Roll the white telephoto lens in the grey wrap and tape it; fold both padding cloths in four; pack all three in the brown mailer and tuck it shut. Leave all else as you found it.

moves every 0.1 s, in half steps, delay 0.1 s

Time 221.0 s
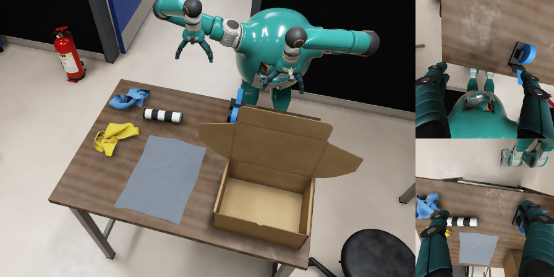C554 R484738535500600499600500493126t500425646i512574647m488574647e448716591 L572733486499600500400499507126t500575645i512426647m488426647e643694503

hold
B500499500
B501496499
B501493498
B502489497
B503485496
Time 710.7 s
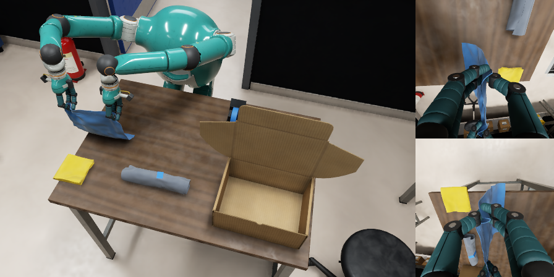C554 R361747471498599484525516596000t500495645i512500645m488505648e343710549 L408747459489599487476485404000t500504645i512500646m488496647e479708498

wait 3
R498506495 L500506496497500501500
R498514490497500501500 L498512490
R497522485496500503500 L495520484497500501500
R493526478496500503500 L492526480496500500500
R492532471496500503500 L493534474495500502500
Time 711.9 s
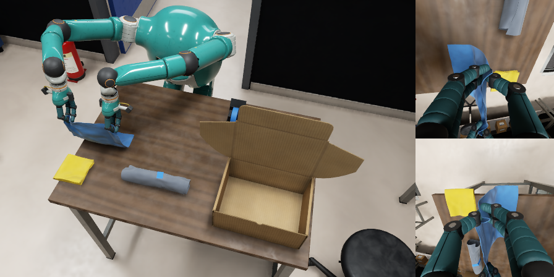C554 R359758463494598479525521595000t500495645i512500645m488505648e343715545 L406758451488597481477479405000t500504645i512500646m488496647e478714497

R491540466491500504500 L491540466490500502500
R491542466491500504500 L491540464490500502500
R489538465490500506500 L491538466489500503500
R491532469491500504500 L491532469489500503500
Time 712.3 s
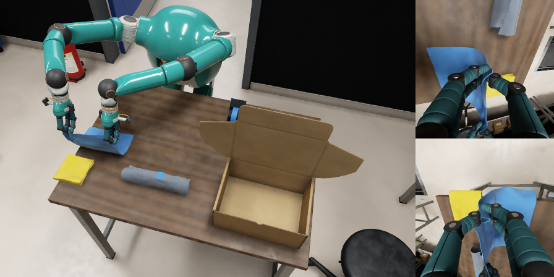C554 R357767455492596473523528593000t500495645i512501645m488505648e344718543 L404767443487596474477472407000t500504645i512500646m488496647e476720496

R493526474491500504500 L493526474492498503500
R494520481492500503500 L495520479492498503500
R498514486495500502500 L496514487
R499506493 L497506492
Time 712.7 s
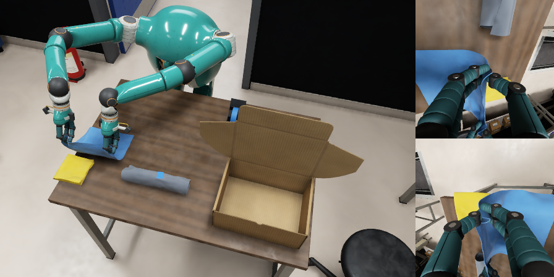C554 R355773449489594467522535591000t500495645i512501645m488505648e344721540 L402773437485594468479466409000t500504645i512500646m488496647e474724495

R499502497
L500500500
hold
hold
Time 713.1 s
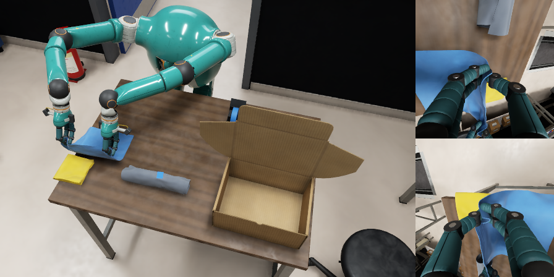C554 R355773448488593466522536591000t500495645i512501645m488505648e345721540 L402774436485593467479465409000t500504645i512500646m488496647e474725495

hold
R501498503498500499500 L501498503497500501500
R501498507 L501496507
R501496512496500500500 L503494511496500500500
R501496516494500499500 L503496515495500502500
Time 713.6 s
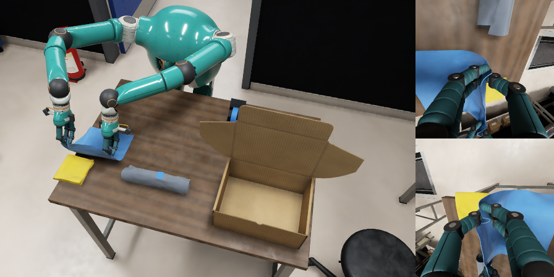C554 R355773449489593465522536590000t500495645i512501645m488505648e344721541 L402773436485593466479464409000t500504645i512500646m488496647e475724495

R502496521492500498500 L503496520492500503500
R503498524490500497500 L506498523492500503500
R504502531488500501500 L507502530490500502500
R506506537487500503500 L509504536489500503500e531466496
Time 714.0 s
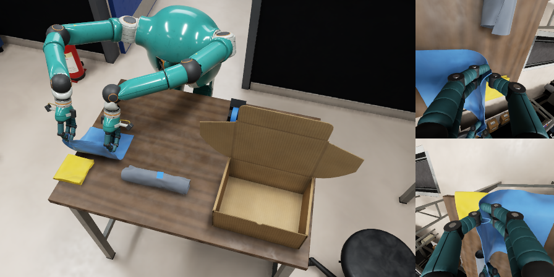C554 R356772452489591461523541589000t500495645i512501645m488505648e340721547 L403772440484591462480459411000t500504645i512500646m488496647e481719492

R508508538487500503500 L509506539489500503500e530466499
R508510538489500503500 L510510537487498503500e524474501
R507516535489500503500 L509516534487498503500
R504520531487500503500 L509520531487500504500
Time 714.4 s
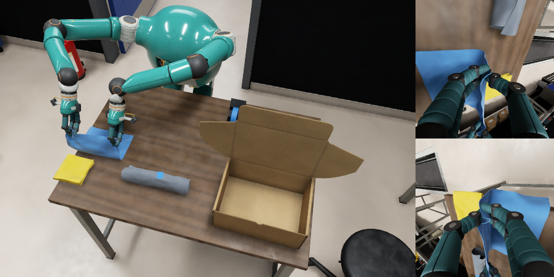C554 R357773459488587452522549584000t500496645i512501645m488505648e334721556 L404773447482587454481451415000t500504645i512500646m488496647e487713492

R505526530487500504500 L508524529487500504500
R506530528487500504500 L506528528489500503500
R504530527487500503500 L507528526489500503500
R503528524490500502500 L507528526489498503500
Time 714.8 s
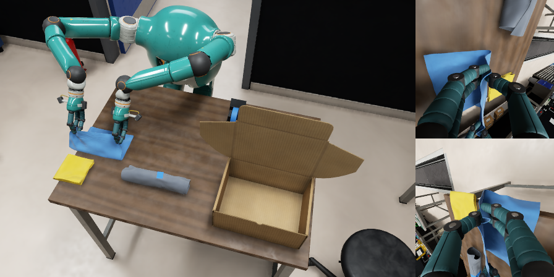C554 R359779467485581443520559578000t500496645i512501645m488505648e330723564 L406779454479581445483442421000t500504645i512500646m488496647e490711492

R505526521492500503500 L505526521490498502500
R504526518492500503500 L504524518493500501500
R503522515 L503522515495500502500
R501518512496500500500 L503518511495500502500
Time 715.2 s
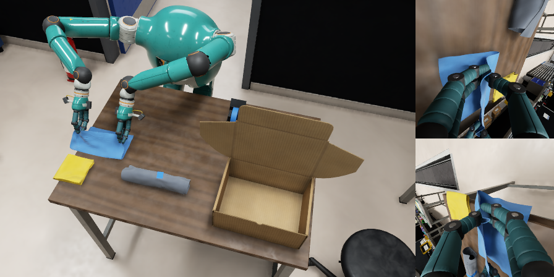C554 R360784471484577438519564574000t500496645i512501645m488505648e328725568 L407784459479577439485436424000t500504645i512500646m488496647e488711493

R501512507 L503514508
R502510505497500501500 L502510505497500501500
hold
L500502500
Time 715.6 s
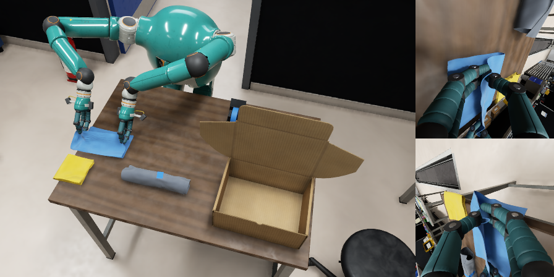C554 R360787473484575436519566572000t500496645i512501645m488505648e328726570 L408787461478575437486434427000t500504645i512500646m488496647e488712492

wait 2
R500500500
hold
R503502504499500502500 L501500503
R503502508497500501500 L502502505497500501500
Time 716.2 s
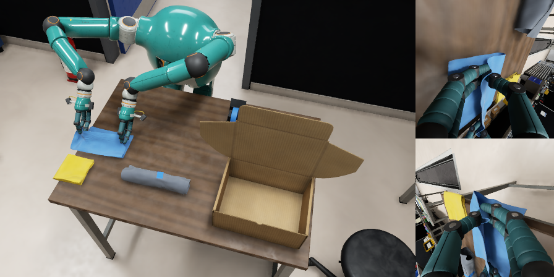C554 R360788473484574435519567572000t500496645i512501645m488505648e328726570 L408788461478574437486433427000t500504645i512500646m488496647e487712492

R503502513495500502500 L503502508495500502500
R505504516495500502500 L503504511495500502500
R506504519495500502500 L504504509493500501500e492492507
R506504519495500502500 L504504509493500501500
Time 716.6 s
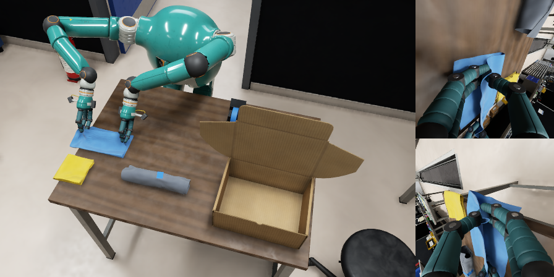C554 R361789476483572433518569570000t500496645i512501645m488505648e327727571 L408789463477572434487431429000t500504645i512500646m488496647e487712493

R503504515495500502500 L503502508
R502504510 L504504506497500501500
R502502505
hold
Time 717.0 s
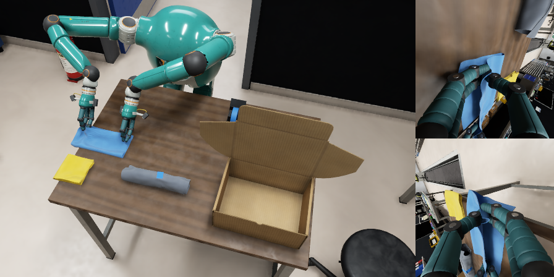C554 R362789479482570431517572568000t500496645i512501645m488505648e326727574 L409789464477570432487428431000t500504645i512500646m488496647e486711494

L500500500
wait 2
L501500503
R500502500 L502502505
R502502501 L502502505
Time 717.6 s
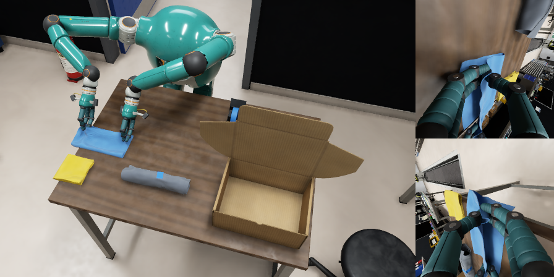C554 R362789479482570431517572568000t500496645i512501645m488505648e326727574 L409789465477569432487428431000t500504645i512500646m488496647e486711494

R502502501 L502502505
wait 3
Rt500522486i500486492m500478487 Lt500479487i500516491m500519489
Rt500508494i500499497m500492493 Lt500493495i500502497m500505495
Rt500490500i500513501m500508498 Lt500510500i500486500m500490499
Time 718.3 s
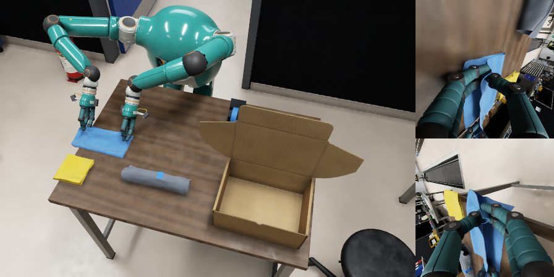C554 R363790479482570431517572568000t500496645i512501645m488505648e326727574 L409790465477569432487428431000t500504645i512500646m488496647e486711494

Rt500484501i500518502m500514499 Lt500517501i500482501m500485499
Rt500481502i500519503m500515500 Lt500520503i500478502m500485500
Rt500488501m500511500 Lt500524505i500475504m500489500
Rt500496500i500504500 Lt500515503i500484502
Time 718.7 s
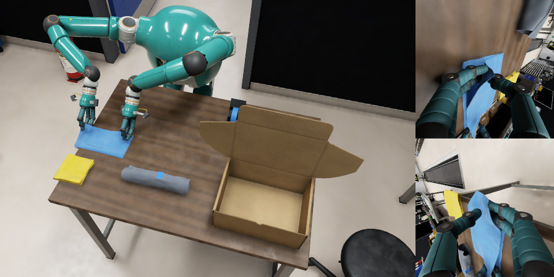C554 R363790479482570431517572568015t500483645i512516646m488515647e326727574 L409789465477569432487428432007t500512643i512490645m488485646e486711494

Rt500501500 Lt500502500m500494500
R500504500m500504501 Lt500496500i500492502m500496501
Ri500499500m500505501 Li500492502
hold
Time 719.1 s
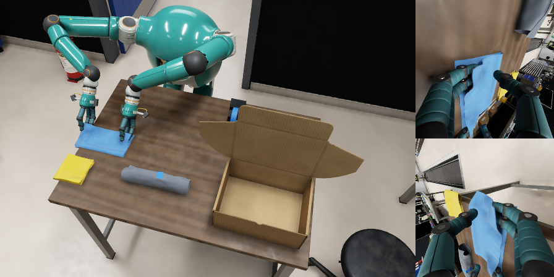C554 R363789479482570431517572568022t500479646i512520647m488517646e326727574 L409789465477569432487428432025t500523646i512481646m488480646e486711494

Rm500506502
Lm500498501
hold
Rm500506502
R501502503m500507502 L502508505i500493502m500499501
R503502508 L503506511
R505500516 L505504516
